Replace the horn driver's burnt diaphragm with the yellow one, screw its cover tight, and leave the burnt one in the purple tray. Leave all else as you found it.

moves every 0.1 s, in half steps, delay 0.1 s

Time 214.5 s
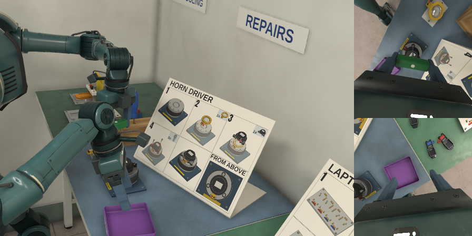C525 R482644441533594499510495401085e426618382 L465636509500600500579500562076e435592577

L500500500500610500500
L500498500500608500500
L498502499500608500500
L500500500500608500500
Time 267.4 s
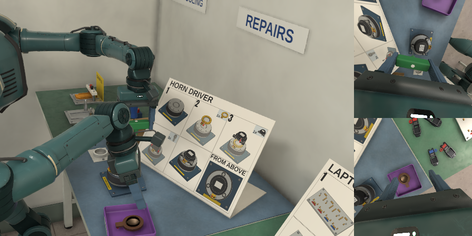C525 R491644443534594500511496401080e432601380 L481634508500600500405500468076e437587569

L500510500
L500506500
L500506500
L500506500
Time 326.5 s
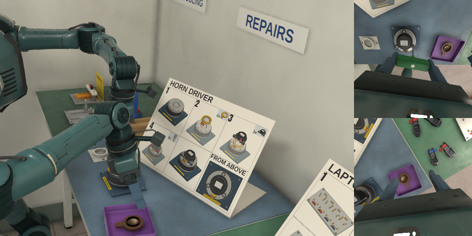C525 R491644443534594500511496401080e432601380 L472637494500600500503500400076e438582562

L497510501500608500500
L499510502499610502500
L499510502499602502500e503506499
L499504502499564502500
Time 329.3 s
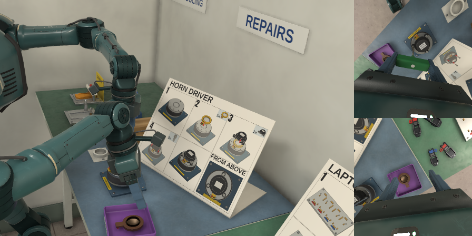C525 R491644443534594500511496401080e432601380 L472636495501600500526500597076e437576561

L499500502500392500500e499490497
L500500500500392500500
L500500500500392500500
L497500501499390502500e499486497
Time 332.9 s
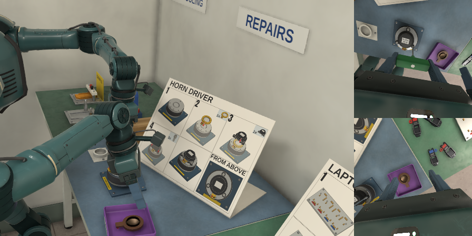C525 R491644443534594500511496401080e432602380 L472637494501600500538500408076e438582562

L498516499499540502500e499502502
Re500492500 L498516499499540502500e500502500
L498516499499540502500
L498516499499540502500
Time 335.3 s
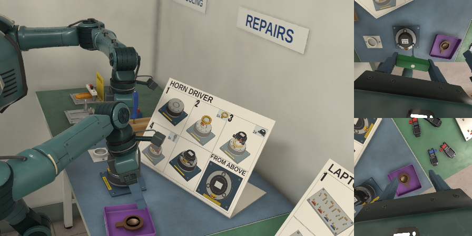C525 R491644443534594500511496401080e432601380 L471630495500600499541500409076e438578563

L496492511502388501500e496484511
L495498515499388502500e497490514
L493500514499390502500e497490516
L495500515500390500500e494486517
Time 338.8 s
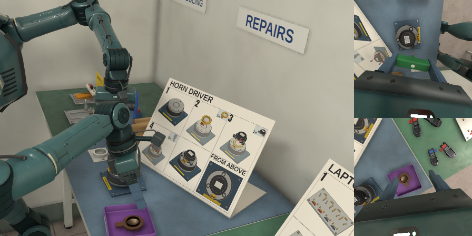C525 R491644443534594500511496401080e432600380 L465636509500600500401500488076e432562574

hold
L500506500500506500500
L500510500500520500500
L500512500500554500500
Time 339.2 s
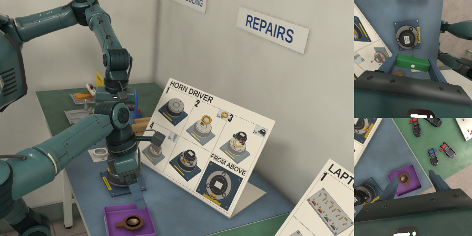C525 R491644443534594500511496401080e432600380 L465636509500600500400500491076e432562574

L501512503500590500500e504518506
L501512503500608500500e504520508
L502510501500610500500e506524508
L502510501500612500500e506524506
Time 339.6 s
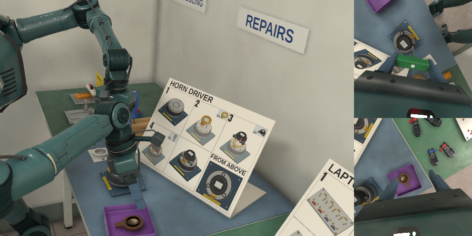C525 R491644443534594500511496401080e432601380 L465636509500600501421500561076e433566575

L502510501500612500500e504522506
L502510501500612500500e504522506
L502510501500612500500e504522506
L502510501500612500500e504522506
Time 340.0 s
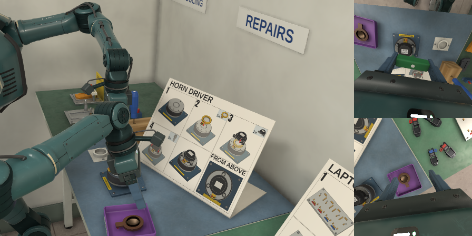C525 R491644443534594500511496401080e432600380 L465637509500600501491499600076e433569576

L502510501500612500500e502518505
L501510498500612500500e503518503
L501510498500612500500e503520503
L500510500498612499500e502518505
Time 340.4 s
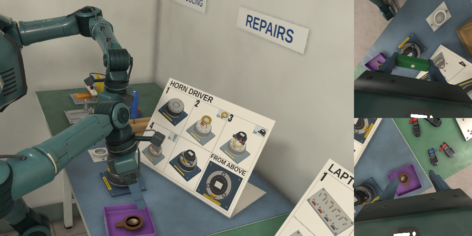C525 R491644443534594500511496401080e432600380 L465637509500600501567500575076e434573576

L500510500498612499500e503518503
L500510500498612499500e501514504
L500510500500612500500
L498510499500612500500
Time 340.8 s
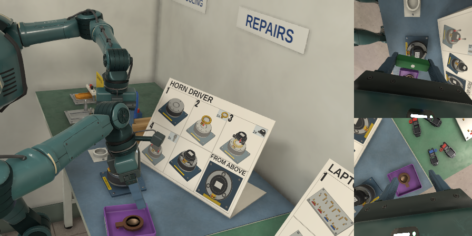C525 R491644443534594500511496401080e432601380 L465637509500600500600500502076e434575577

L498510499500610500500
L498510499498612499500e501510504
L498510499498612499500
L498510499500612500500
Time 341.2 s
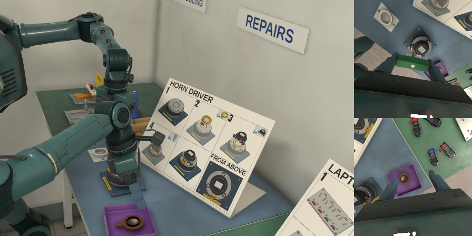C525 R491644443534594500511496401080e432601380 L465637509500600500577500436076e434577577

L499510502500612500500
L499510502499612502500e501514504
L499510502499612502500e499506504
L499510502500612500500
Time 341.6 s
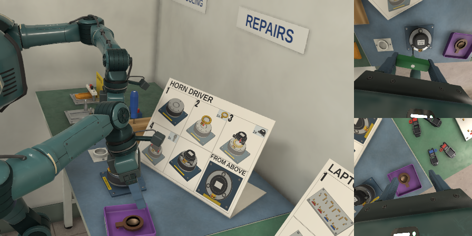C525 R491644443534594500511496401080e432601380 L465637509500600500496500400076e435579578

L499510502500612500500
L499510502500612500500
L499508502500604500500e502510501
L501504503500566500500e499498502
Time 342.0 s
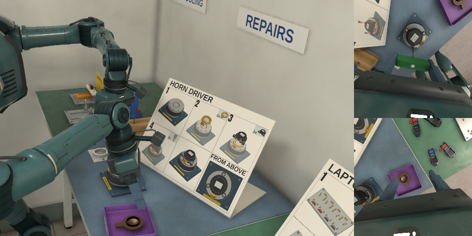C525 R491644443534594500511496401080e432601380 L465637509500600500425500434076e435581578

L501498503
L499496502
L500494500500494500500
L500494500500456500500
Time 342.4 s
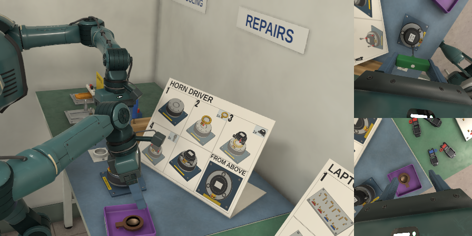C525 R491644443534594500511496401080e432601380 L465636509500600500420500440076e435581578

L500496500502416501500
L499500497502396501500e499488497
L499500497500392500500
L501500498500392500500
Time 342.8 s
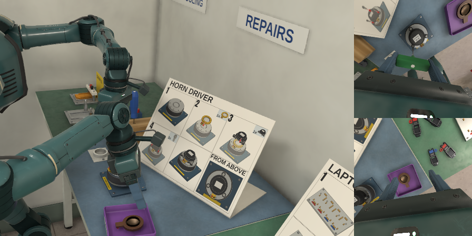C525 R491644443534594500511496401080e432601380 L465636509500600500477500403076e434579578

L500500500500392500500
L500500500500392500500e500490500
L501500498500392500500
L503500499500392500500e499486497
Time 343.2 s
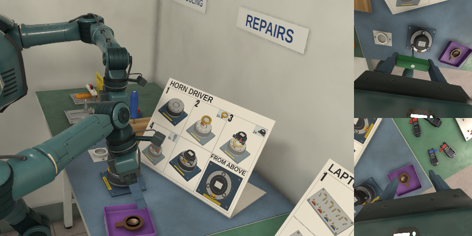C525 R491644443534594500511496401080e432600380 L465635509500600500554500416076e434577578

L502502501500392500500
L502498501500392500500
L500498500499390502500e499488497
L500500500499390502500
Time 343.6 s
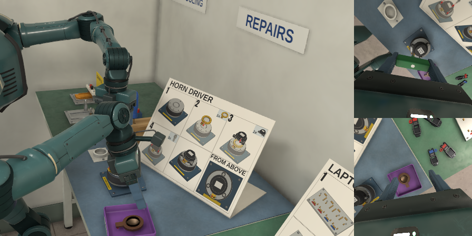C525 R491644443534594500511496401080e432600380 L465636509500600500598500481076e434575577

L502500501500392500500e499486496
L502500501500392500500
L500500500500392500500e497484497
L500500500500392500500
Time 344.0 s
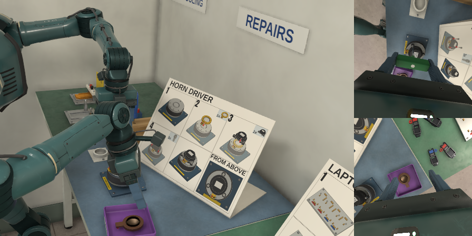C525 R491644443534594500511496401080e432600380 L466636509500600500582500557076e434572577

L499498502500392500500
L499500502500392500500e497482497
L499500502500390500500
L500498500499390502500
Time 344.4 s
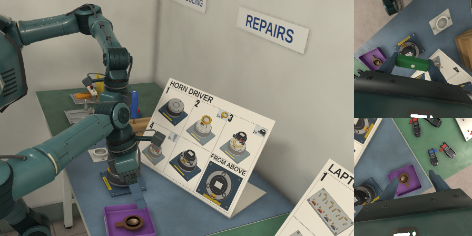C525 R491644443534594500511496401080e432601380 L466636509501600500515499599076e433569576

L500500500499392502500e496480494
L499500502500392500500
L497498501500392500500
L498498499500392500500
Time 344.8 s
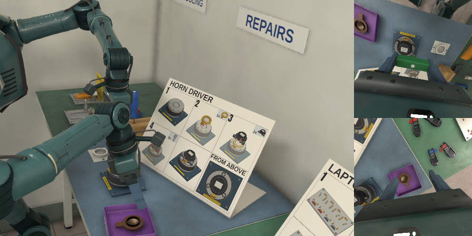C525 R491644443534594500511496401080e432601380 L465636509500600500440500580076e432565575

L500500500500398500500e496480492
L500502500500436500500
L500504500500476500500
L499506502
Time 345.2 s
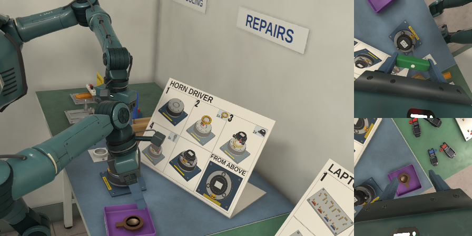C525 R491644443534594500511496401080e432600380 L465636509500600500409500542076e432562574

L500506500
L500504500
hold
hold
L500506500500506500500
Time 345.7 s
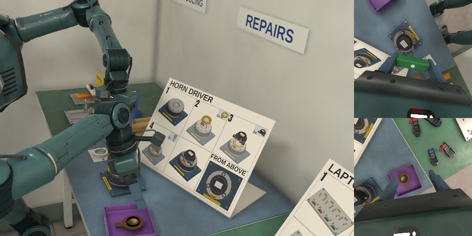C525 R491644443534594500511496401080e432600380 L465637509500600500409500542076e432563574

L500510500500520500500
L502510501500554500500
L502510501500588500500e504520506
L502510501500604500500e504520506
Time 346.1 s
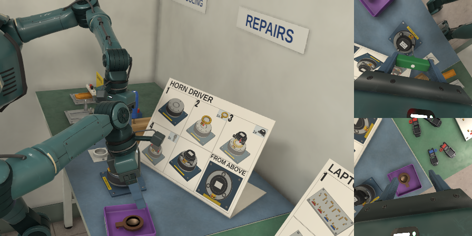C525 R491644443534594500511496401080e432600380 L465637509500600500424500565076e432565575

L502510501500608500500e504522506
L502510501500608500500e504522506
L502510501500610500500e504522506
L502510501500610500500e505520504
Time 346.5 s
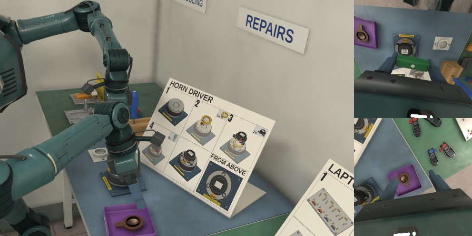C525 R491644443534594500511496401080e432601380 L465637509500600500492500600076e433569576

L501510498500610500500e503518503
L501510498500610500500e503520503
L501510498500610500500e503520503
L500510500498608499500e502516507
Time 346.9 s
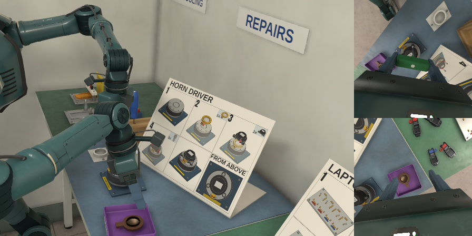C525 R491644443534594500511496401080e432601380 L466637509500600500567500575076e434572576

L500510500498608499500
L500510500501610498500
L500510500501610498500
L500510500500608500500e501512503
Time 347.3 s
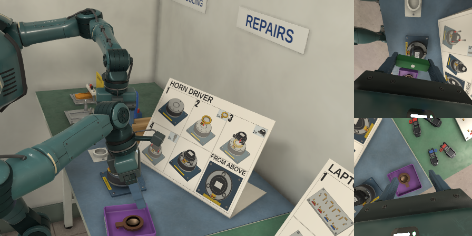C525 R491644443534594500511496401080e432600380 L465637509500600500599500514076e434574577

L500510500500608500500e502512501
L500510500500610500500e501514503
L499510502498610499500e500512506
L499510502498608499500
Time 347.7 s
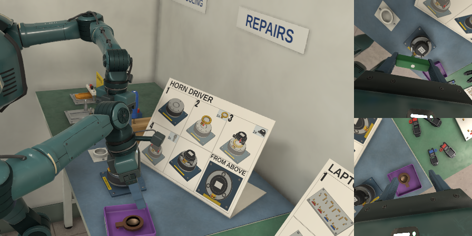C525 R491644443534594500511496401080e432601380 L465637509500600500573500432076e434577578

L499510502500610500500
L500510500500610500500
L499510502500610500500e502514501
L499510502500608500500e499506504
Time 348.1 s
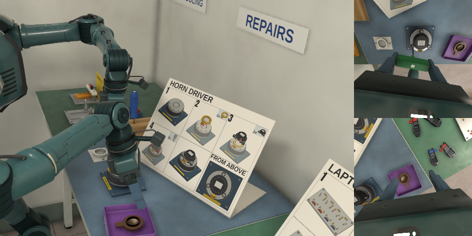C525 R491644443534594500511496401080e432600380 L465637509500600500502500400076e435579578

L499510502500608500500e499506504
L499510502500610500500e501514503
L501508503500602500500e501512503
L501504503500566500500e499502504
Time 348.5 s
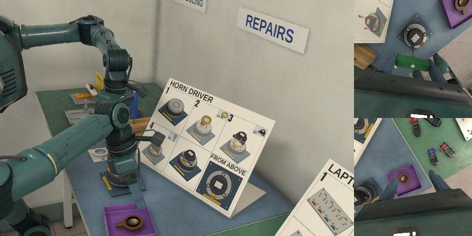C525 R491644443534594500511496401080e432600380 L465637509500600500430500428076e435580578

L500498500
L500496500
L500494500500494500500
L500494500500456500500
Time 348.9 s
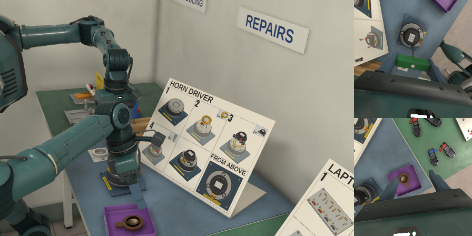C525 R491644443534594500511496401080e432601380 L465636509500600500418500443076e435580578

L500496500500416500500
L501498498500396500500
L501500498500392500500e498486499
L501500498500392500500
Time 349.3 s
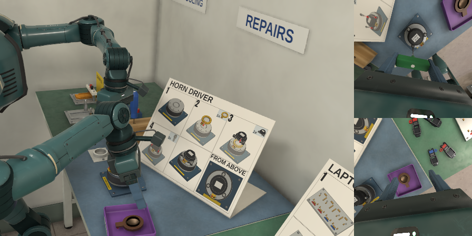C525 R491644443534594500511496401080e432601380 L465636509500600500466500406076e434578578

L498500499500392500500
L500500500499392502500
L502500501499392502500e498486499
L503500499502392501500
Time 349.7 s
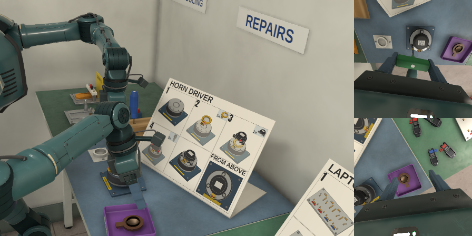C525 R491644443534594500511496401080e432601380 L465636509500600499544499410076e434577578

L501500498502392501500
L500500500500390500500
L502498501500390500500e498486499
L502498501500392500500
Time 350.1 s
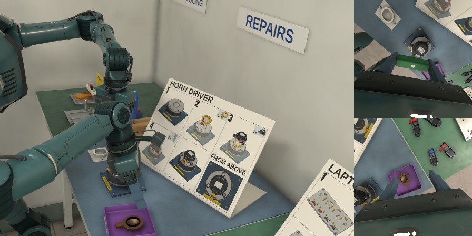C525 R491644443534594500511496401080e432600380 L465636509500600500595500470076e434574577

L500500500500392500500e497482497
L499502502499390502500
L500500500499392502500
L500500500500392500500e497482497
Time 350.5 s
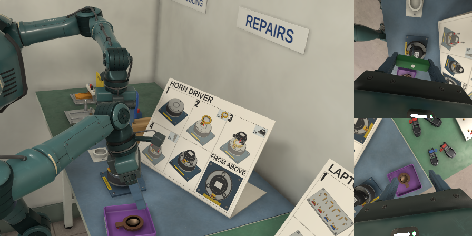C525 R491644443534594500511496401080e432601380 L466636509500600500588500548076e434572577

L500500500500392500500
L500498500500392500500
L499500502500392500500e497484497
L499500502500392500500
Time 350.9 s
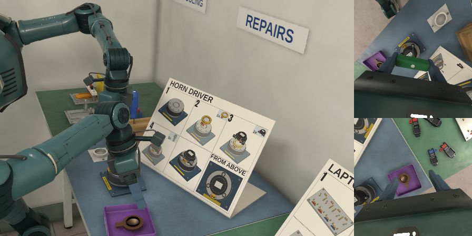C525 R491644443534594500511496401080e432600380 L466636509500600500527500596076e433568576

L499498502500392500500e496480494
L500500500499392502500
L500500500500390500500e494478492
L497500501500390500500
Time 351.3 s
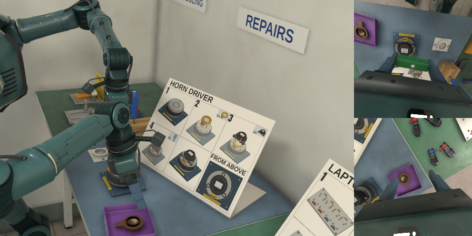C525 R491644443534594500511496401080e432600380 L466636509500600500458500591076e432565575

L497498501500400500500
L500502500500436500500
L500504500
L500506500500496500500
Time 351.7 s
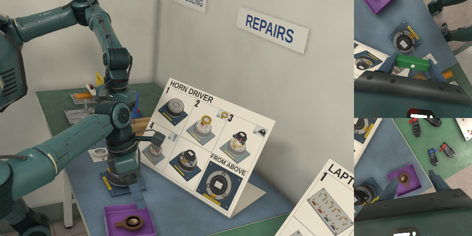C525 R491644443534594500511496401080e432601380 L465636510500600500410500543076e432562574

L500506500e499496496
hold
hold
L500508500500508500500
